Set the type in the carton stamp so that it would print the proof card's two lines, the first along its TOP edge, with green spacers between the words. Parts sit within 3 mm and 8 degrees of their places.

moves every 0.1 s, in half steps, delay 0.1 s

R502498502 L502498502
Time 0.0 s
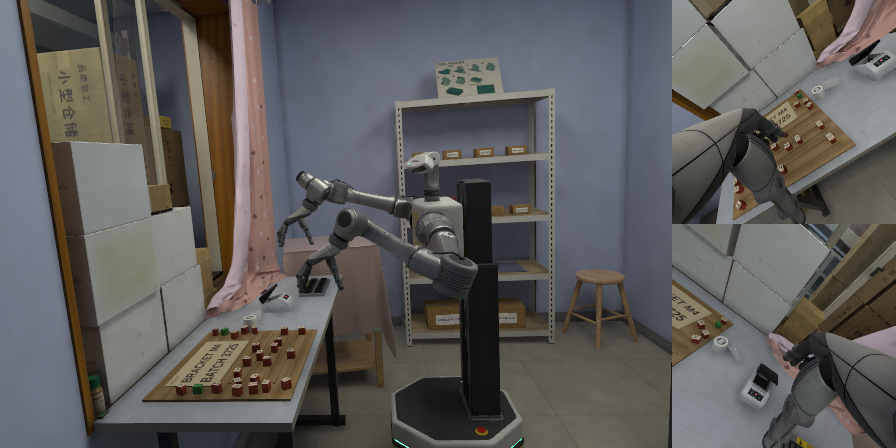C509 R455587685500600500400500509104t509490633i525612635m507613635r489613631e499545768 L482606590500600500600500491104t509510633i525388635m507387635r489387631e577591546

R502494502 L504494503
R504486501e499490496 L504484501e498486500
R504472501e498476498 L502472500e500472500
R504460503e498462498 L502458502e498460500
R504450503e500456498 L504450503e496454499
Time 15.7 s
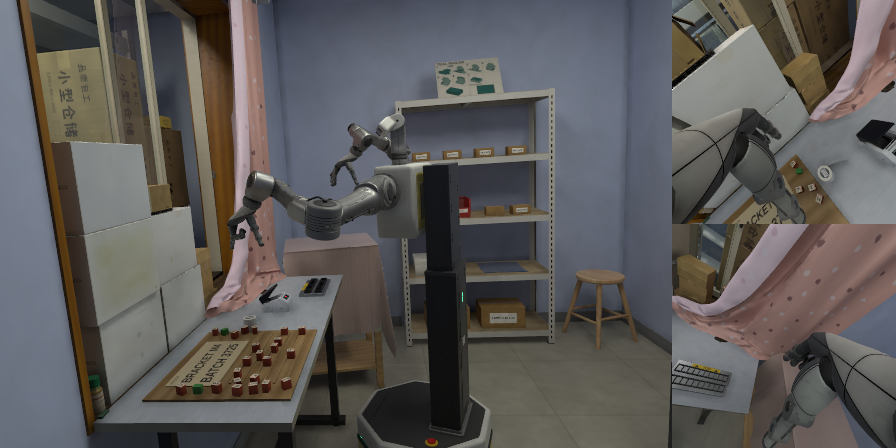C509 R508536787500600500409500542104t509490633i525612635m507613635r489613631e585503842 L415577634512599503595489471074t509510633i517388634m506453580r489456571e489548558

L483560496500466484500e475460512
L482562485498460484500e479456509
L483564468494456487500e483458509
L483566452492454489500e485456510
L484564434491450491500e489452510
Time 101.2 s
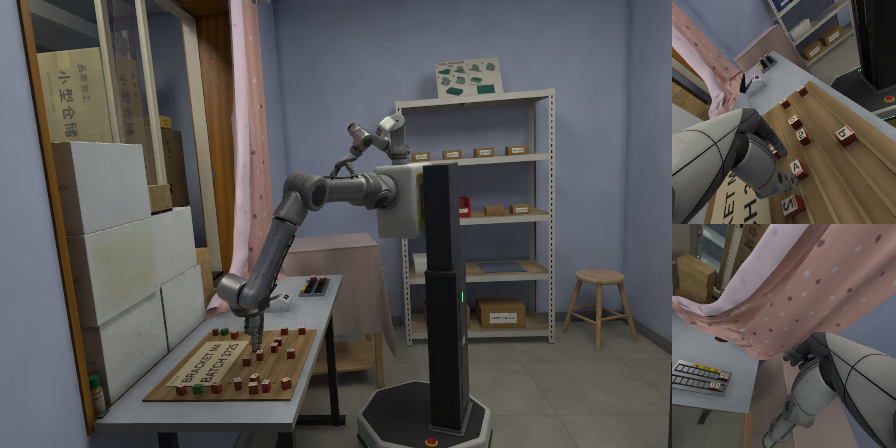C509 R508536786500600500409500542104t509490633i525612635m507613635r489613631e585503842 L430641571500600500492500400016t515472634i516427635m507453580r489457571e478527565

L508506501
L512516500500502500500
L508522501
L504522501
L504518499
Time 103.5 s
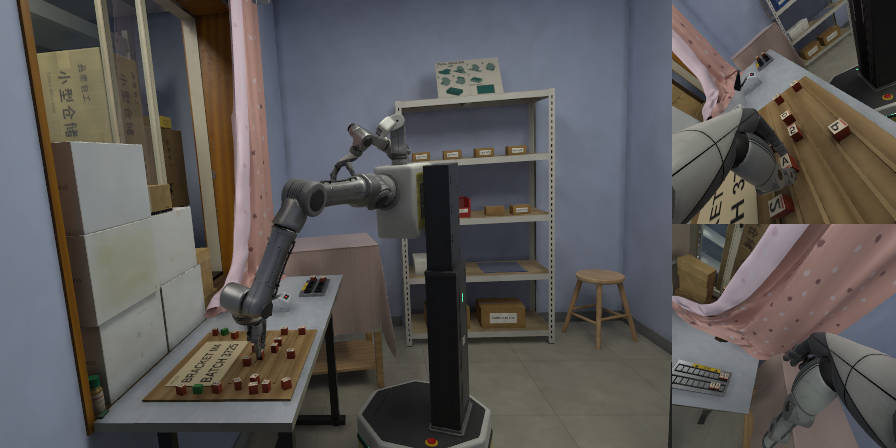C509 R508536786500600500409500542104t509490633i525612635m507613635r489613631e585503842 L432648571500600500491500400007t516465634i517432635m507453576r489457568e476532566

L503462504t502481494m500500497r500500497
L503456510t502481494m500500497r500499497
L505452521500496500500t502481494m500500497r500499497
L509456545502490500500t502481494m500500497
L515464573504482497500t502481494m500500497r500499498
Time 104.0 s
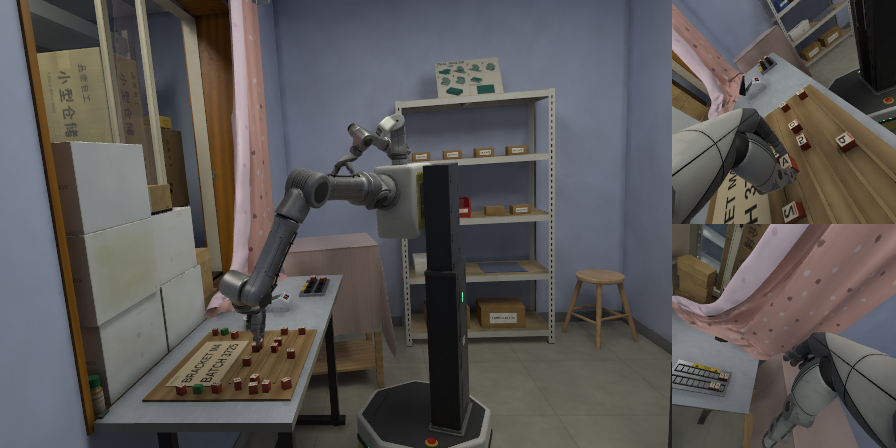C509 R508536786500600500409500542104t509490633i525612635m507613635r489613631e585503842 L432638573500600500492500400007t516465634i516432635m507453571r489456563e480524564

L519474598503476495500t502481494m500499498
L522486620505472495500t502481494m500499498r500499499
L523494632506470497500t502481494r500498499
L526498634506468497500t502481494
L525498632508470497500t501481494
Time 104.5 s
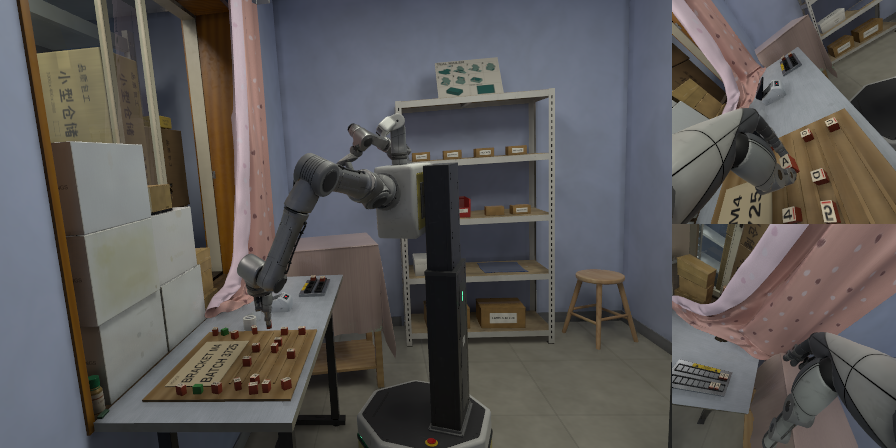C509 R508536787500600500409500542104t509490633i525612635m507613635r489613631e585503842 L436633600503600503514503401008t516465634i516432635m507452568r489454561e487516562

L522496624508470499500t501481494
L520498606506474499500t501481494
L516500566504484497500t501481494
L511500531t501481494
L505498518500496502500t501481494
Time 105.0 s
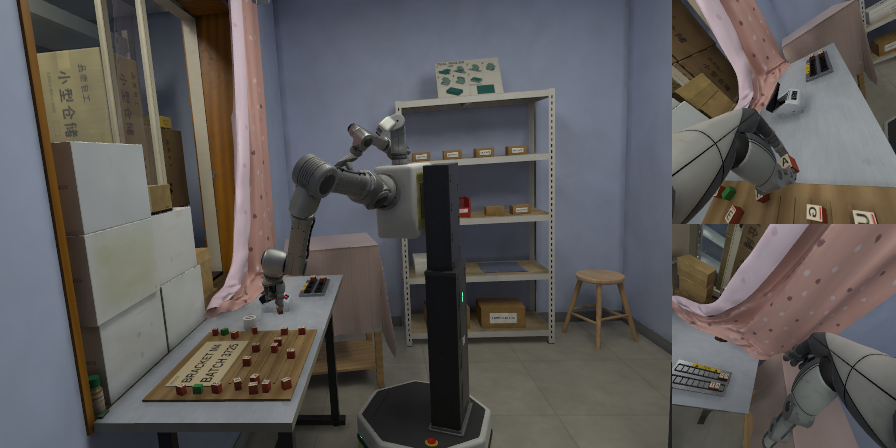C509 R508536787500600500409500542104t509490633i525612635m507613635r489613631e585503842 L441633630504600509538506408008t516465634i516432635m507452568r489453560e485517562

L503500518500496502500t501481494
L505500518500496500500t501481494e507524491
L507498517502496500500t501481494e514528486
L511500517502496500500t501481494e516528486
L507498519t501481494e514528488
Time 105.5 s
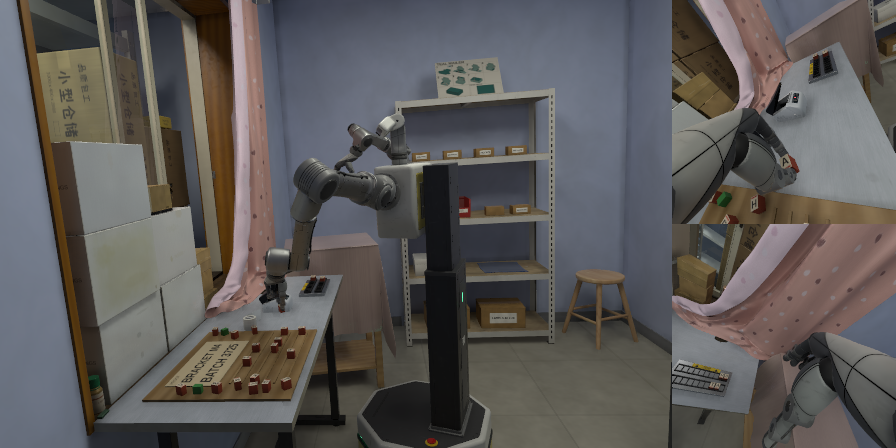C509 R508536787500600500409500542104t509490633i525612635m507613635r489613631e585503842 L442633635505599509541507409008t516465634i516432635m507452568r489453560e486521561

L505496518500496502500t501481494e514528488
L507496517500494500500t501481493e516528486
L505496518t501481493
L505498518502496502500t501481494
L505498518502496502500t501481494
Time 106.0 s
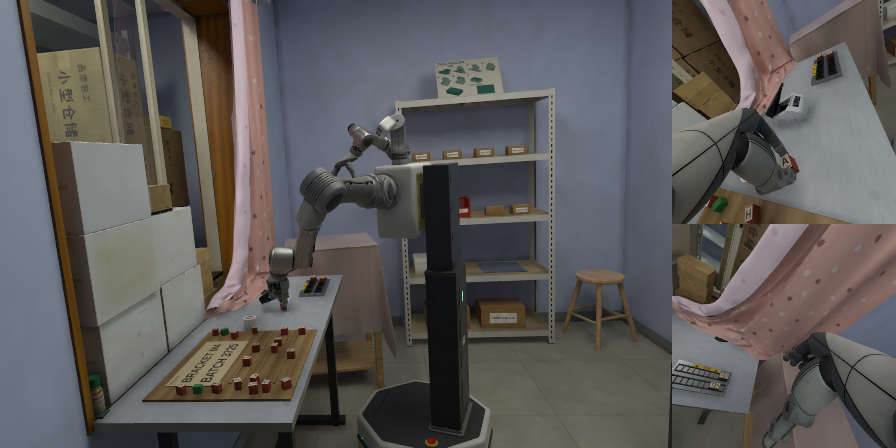C509 R508536787500600500409500542104t509490633i525612635m507613635r489613631e585503842 L443633639504599510544507410007t516465634i516432635m507452568r489453560e490528558

L505498518502496500500t501481494
L505498519502496500500t501481494
L512500553502488500500t501481494
L521500600504476499500t501481494
L525498628506470499500t501481494
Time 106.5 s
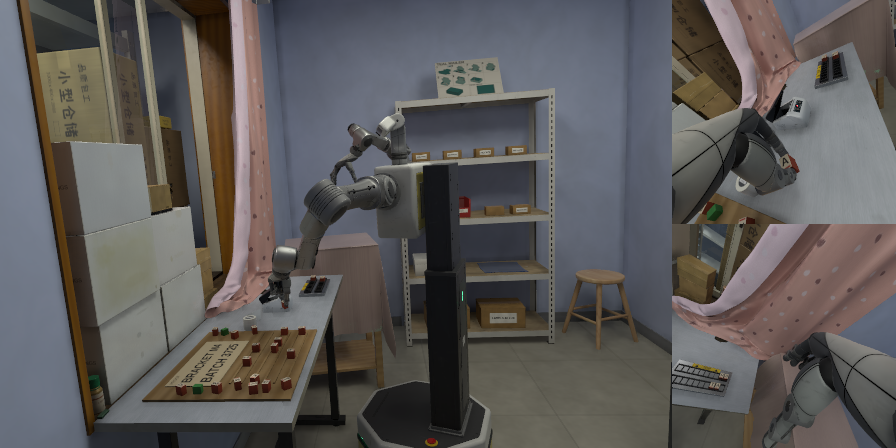C509 R508536787500600500409500542104t509490633i525612635m507613635r489613631e585503842 L444633647504599512549508413008t516465634i516432635m507452567r489453560e493540555

L524496634508468501500t501481494
L524496636508468501500t501481494e501698587
L526496636506468501500t501481494
L526496636506468501500t501481494
L528498635506468501500t501481494
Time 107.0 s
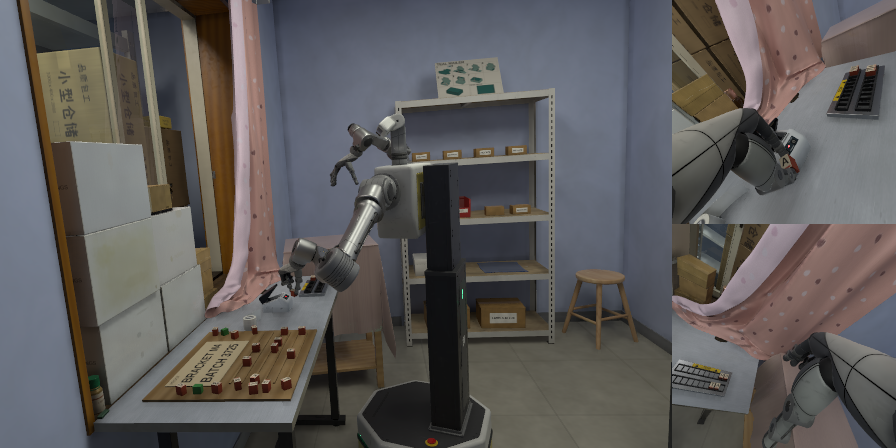C509 R508536787500600500409500542104t509490633i525612635m507613635r489613631e585503842 L449633683500598518573513432008t516465634i516432635m507452567r489453560e496593572

L528500635506468501500t501481494
L528500635506470501500t501481494e505598673
L528500635507470503500t501481494e510574674
L528498633507468503500t501481494e517556673
L528498633507468503500t501481494e523538670
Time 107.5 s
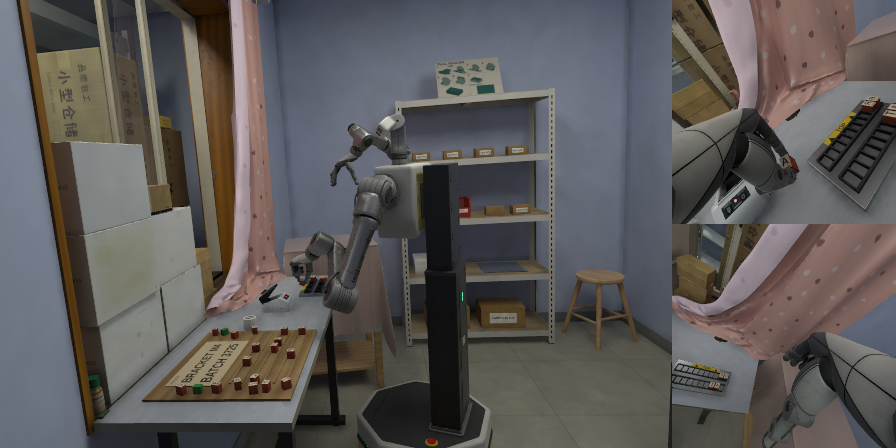C509 R508536787500600500409500542104t509490633i525612635m507613635r489613631e585503842 L455633720493597523589517457008t516465634i516432635m507452567r489453560e497624617

L528498633507470503500t501481494e503512657
L527498629507470503500t501481494e493494645
L524500620507472503500t501481494e506486637
L519500598505478503500t501481494e519486614
L517498572502484502500t501481494e508482584
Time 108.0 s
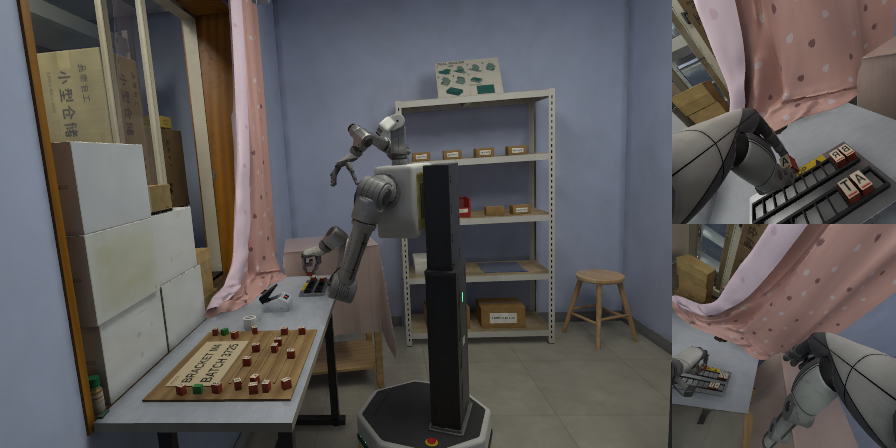C509 R508536787500600500409500542104t509490633i525612635m507613635r489613631e585503842 L461633756483595525597521486008t516465634i516432635m507452567r489453560e499627659

L510500543504490501500t501481494e491482548
L505506519502494502500t501481494e483488519
L501512504t501481494e486494504
L500514498t501481494
L500514498t501481494
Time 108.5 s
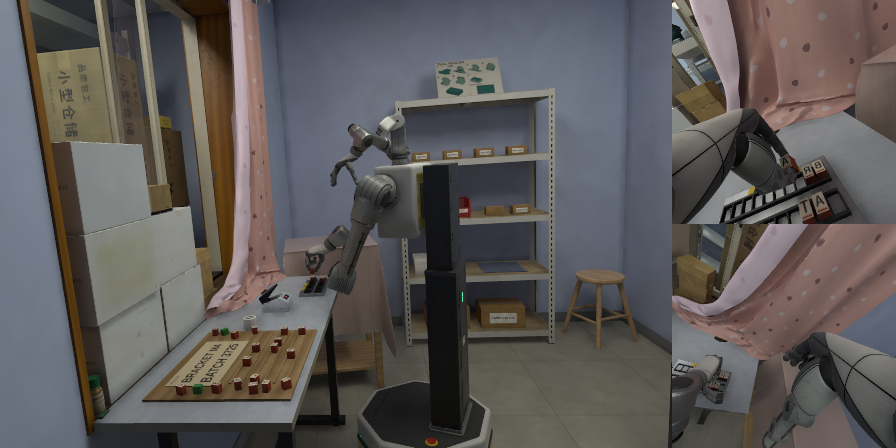C509 R508536787500600500409500542104t509490633i525612635m507613635r489613631e584503842 L463635767479595524597522495008t516465634i516432635m507452567r489453560e498624671

L502512498t501481494
L502508498t501481494
Lt501481494
Lt501481494
Lt501481494
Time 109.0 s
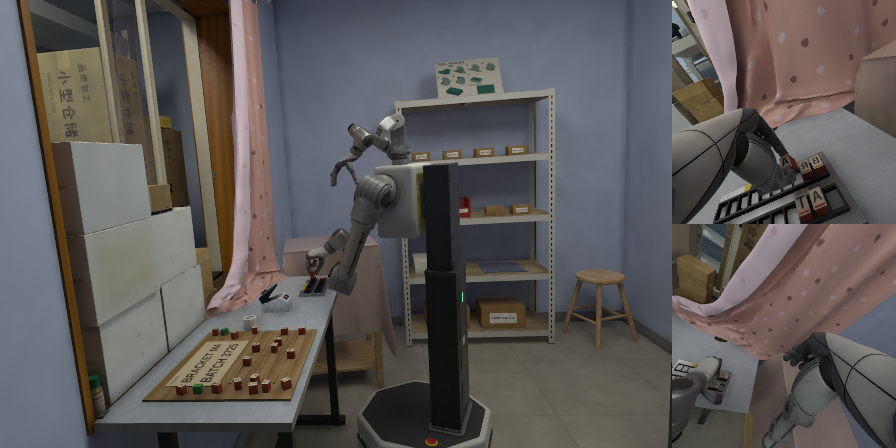C509 R509536787500600500409500542104t509490633i525612635m507613635r489613631e585503842 L463638767480595524597522495008t516465634i516432635m507452567r489453560e498624670

Lt501481494
L502500498t501481494
Lt501481494
L499506496502502502500t501481494
L499516494503508508500t501481494
L501520494503508508500t501481494
L499516496t501481494
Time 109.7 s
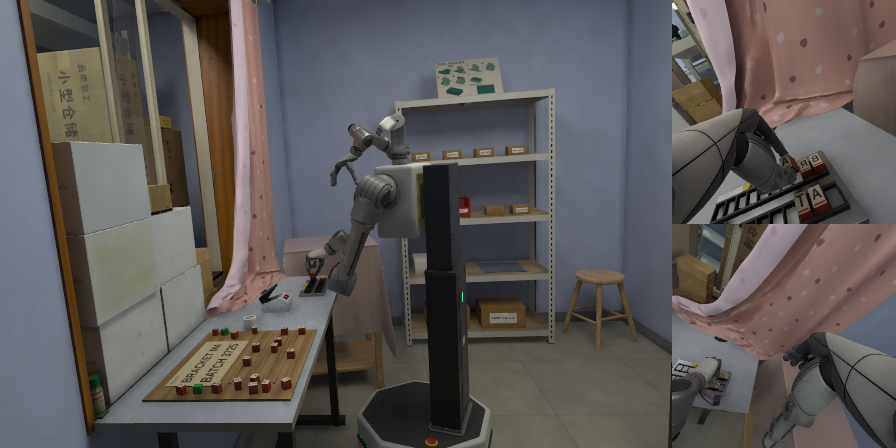C509 R509536787500600500409500542104t509490633i525612635m507613635r489613631e584503842 L463640767478594526597524493008t516465634i516432635m507452567r489453560e498625668

L500512498t501481493i503519493
L502508498t501481493
L503504495t501481494
L505502493t501481494
L503500493500500498500t501481494
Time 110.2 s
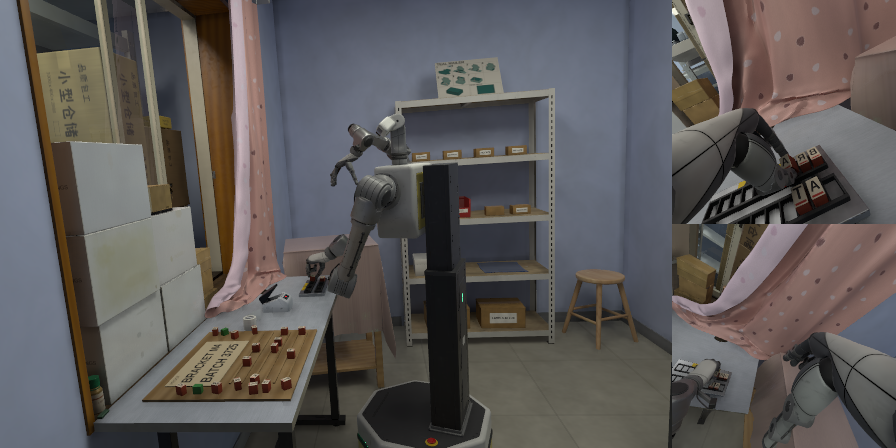C509 R509536787500600500409500542104t509490633i525612635m507613635r489613631e585503842 L463643767477594527596526492008t516465634i516432635m507452567r489453560e499626666

L501502496498500498500t501481494
L498504502489500492500t501481494
L493506509477500483500t501481494e488484544
L492506511470500476500t500482494e480474558
L490506512468500474500t500482494e466464560
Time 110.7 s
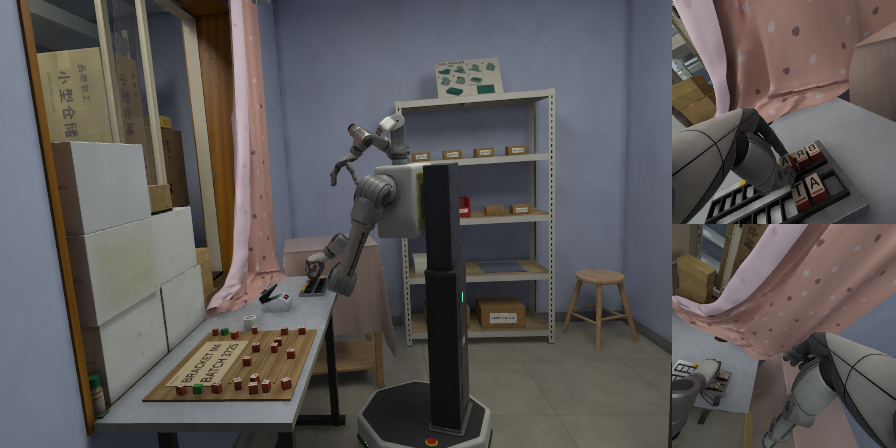C509 R509536787500600500409500542104t509490633i525612635m507613635r489613631e585503842 L463644767484597519598519490007t516465634i516432635m507452567r489453560e498624670

L493502507477500481500t500482494e466468543
Lt500481494
Lt500481494
Lt500481494
Lt500481494
